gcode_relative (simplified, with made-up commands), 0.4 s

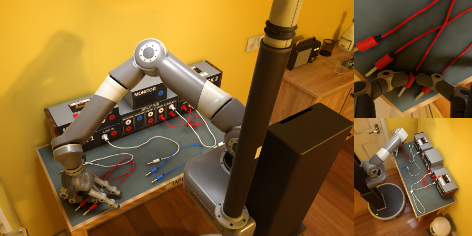R 392 429 7, -4 -6 -100, -58 -81 7, 13, tips 0 -21 158, 30 122 160, 0 15 160, -30 124 157. Camera -363 570 996, 63 -45 -63, -55 -83 4

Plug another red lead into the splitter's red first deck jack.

G91 G1 X0.0 Y0.0 Z0.0 A0.0 B0.0 C0.0 S0.0
M100 (thumb) 0.0 10.9 -7.9
M100 (index) 0.0 -5.6 5.5
M100 (middle) 0.0 -19.1 -13.6
M100 (ring) 0.0 -5.1 4.1
